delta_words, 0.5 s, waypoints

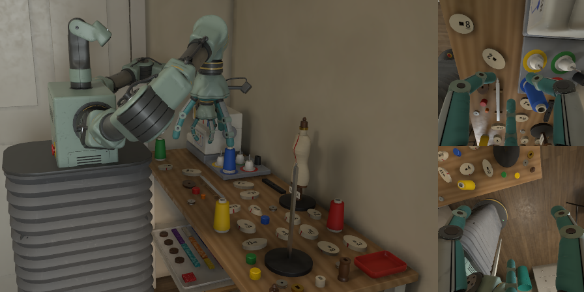R -16 299 1077, 0 100 0, -37 0 -93, 142, tips 0 -82 147, 71 41 147, -71 41 147. L -41 536 1856, 0 100 0, 56 0 83, 60, tips 0 38 147, 33 -19 146, -33 -19 146. Base. Camera 696, 1 29 96, 100 -3 0

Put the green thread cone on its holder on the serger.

R right 0 tipaway 0i500500500 L left 154 down 11 away 104 cw 39 open 1t500500500i500500500m500499500 B500500500
